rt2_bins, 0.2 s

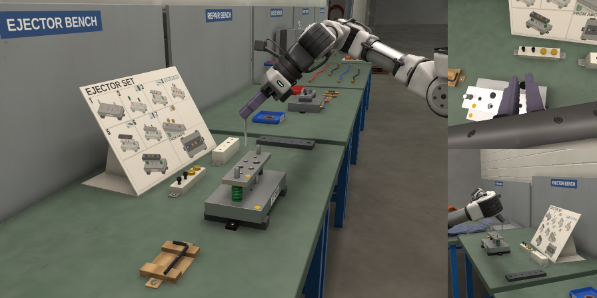R 643 333 207, 60 37 -71, 53 -85 0, 10. Base. Camera 158 1130 435, 54 -78 -32, -83 -56 -2

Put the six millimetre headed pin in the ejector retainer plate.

0 105 157 130 129 126 137 255 128 128 128
